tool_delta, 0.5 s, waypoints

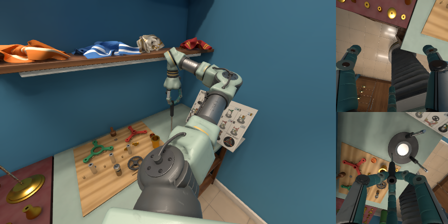R 25 317 614, 0 100 0, 54 0 -84, 16, tips 0 -16 146, 13 8 145, -13 8 145. L -423 298 -20, 0 100 0, 10 0 99, 142, tips 0 82 147, 71 -41 147, -71 -41 147. Base. Head -84 32. Camera 624, 0 53 85, 100 0 0

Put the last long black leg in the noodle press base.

R500501519500500500485t500511495i487491492m513491492 L500500500 B500500500
